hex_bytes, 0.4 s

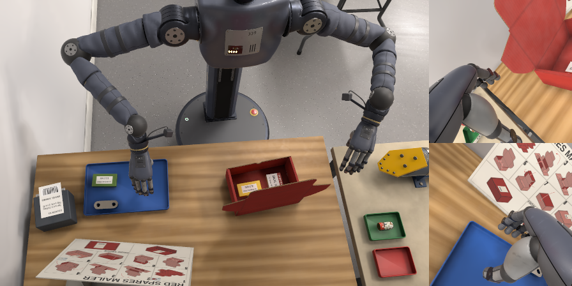R -179 1277 427, 4 99 -10, 8 -11 -99, 70, tips 15 4 125, 21 89 125, 4 89 125, -12 89 121, -27 89 109. L 497 1181 492, -11 97 -24, 38 26 89, 96, tips 15 12 123, 21 -106 124, 4 -106 125, -13 -106 122, -28 -104 102. Base. Camera 1383, 3 91 41, 100 -4 0

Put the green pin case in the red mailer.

3A26C18718BE7E186644A800800800800800800800800800800800800800800800800800800800800800005800800800800800800800800800800800800800800800800800800
